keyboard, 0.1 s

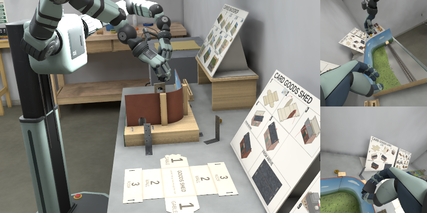R -6 366 1284, 27 94 20, 69 -4 -72, 26, tips 13 17 104, 20 56 105, 5 56 105, -9 37 47. L -18 398 1635, -28 95 -12, -39 0 92, 16, tips 13 -25 105, 20 -54 105, 5 -54 106, -8 -33 55. Base. Camera 590, -2 35 94, 100 5 0

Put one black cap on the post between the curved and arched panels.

R> a1 f1 s4 e4 x15 L> x1
